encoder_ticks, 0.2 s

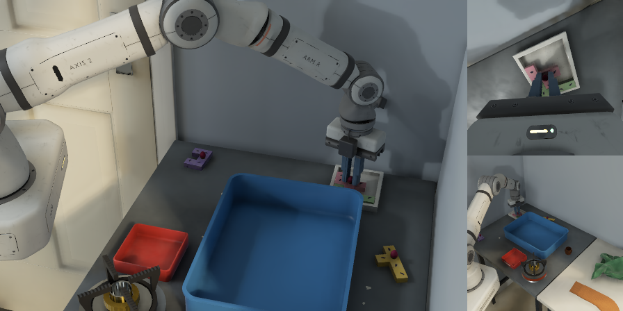R joints -8 65 58 0 56 -44, 765 101 812, 1 0 -100, 79 -61 1, 12. Torso joints 501. Base. Camera 445 -1052 1672, 5 82 -57, 100 -6 0
1954,2790,2706,2044,2690,1546,12,501,0,0,2048

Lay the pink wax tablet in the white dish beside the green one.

1954,2791,2706,2044,2690,1546,27,501,0,0,2048
